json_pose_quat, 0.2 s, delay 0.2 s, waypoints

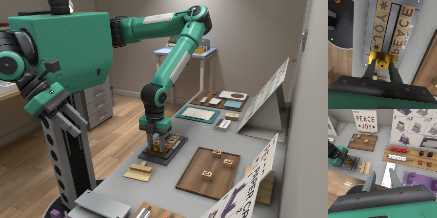R 487 -253 265, 52 38 -77, 58 -81 0, 38. L 478 46 47, 0 -1 -100, 97 25 0, 36. Base. Camera 1024 -542 562, -59 69 -41, 77 64 -3
{"right": {"position": [0.487, -0.253, 0.265], "rotation": [0.107, -0.895, -0.287, -0.325], "gripper": 0.038}, "left": {"position": [0.478, 0.046, 0.047], "rotation": [0.003, 0.613, 0.790, -0.003], "gripper": 0.036}, "base": [0.000, 0.000, 0.000]}

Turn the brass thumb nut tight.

{"left": {"position": [0.476, 0.048, 0.047], "rotation": [0.003, 0.452, 0.892, -0.002]}, "base": [0.000, 0.001, -0.001]}
